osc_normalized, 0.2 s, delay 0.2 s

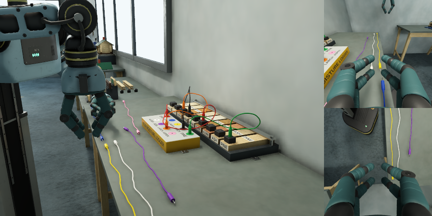R 442 -364 228, -4 8 -100, 91 42 0, 14, tips 19 -15 131, 19 15 131, -19 15 131, -19 -15 131. L 274 124 111, 45 -85 -26, -89 -46 0, 14, tips 19 15 131, 19 -15 131, -19 -15 131, -19 15 131. Base. Camera 692 -868 419, -17 95 -27, 98 18 -2

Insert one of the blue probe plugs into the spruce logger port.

[0.003, 0.001, -0.001, 0.000, 0.000, 0.000, 0.75, 0.000, 0.000, 0.000, 0.000, 0.000, 0.000, 0.000, 0.000, 0.000, 0.000, 0.000, 0.000, 0.001, 0.000, -0.074, -0.001, -0.003, 0.002, 0.76, 0.000, 0.000, 0.000, 0.000, 0.000, 0.000, 0.000, 0.000, 0.000, 0.000, 0.000, 0.000, 0.000, 0.000, 0.000]
